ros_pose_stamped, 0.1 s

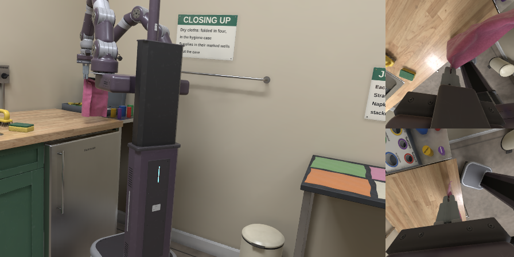R 451 12 1179, 0 0 -100, -90 -43 0, 2. L 362 178 1186, -1 0 -100, -42 -91 0, 2. Base. Camera -1436 775 1270, 78 -60 -18, -60 -80 9
right_pose: {position: {x: 0.4513, y: 0.0120, z: 1.1791}, orientation: {x: 0.847, y: -0.532, z: -0.002, w: 0.000}}
right_gripper: {position: 0.0024}
left_pose: {position: {x: 0.3622, y: 0.1780, z: 1.1857}, orientation: {x: -0.977, y: 0.213, z: 0.003, w: 0.001}}
left_gripper: {position: 0.0024}
base: {forward: 0.0000, left: 0.0000, turn_left: 0.000}

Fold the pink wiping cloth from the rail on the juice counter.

right_pose: {position: {x: 0.4512, y: 0.0119, z: 1.1792}, orientation: {x: 0.847, y: -0.531, z: -0.002, w: 0.000}}
right_gripper: {position: 0.0000}
left_pose: {position: {x: 0.3620, y: 0.1783, z: 1.1857}, orientation: {x: -0.977, y: 0.213, z: 0.003, w: 0.002}}
left_gripper: {position: 0.0001}
